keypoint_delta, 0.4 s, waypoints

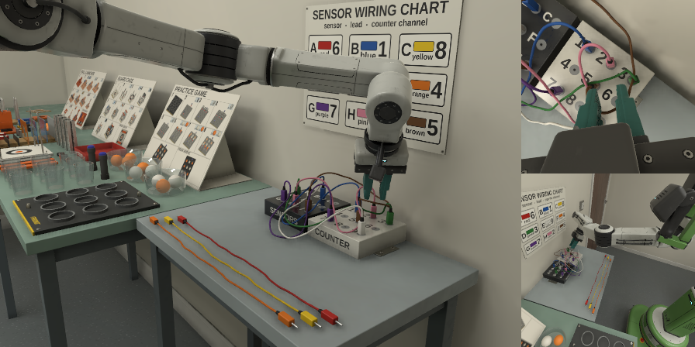R 235 299 890, 6 89 46, 99 -1 -12, 21. Base. Camera 418, 0 28 96, 100 0 0

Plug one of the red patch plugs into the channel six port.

R469462476485527375485527390 B500500500
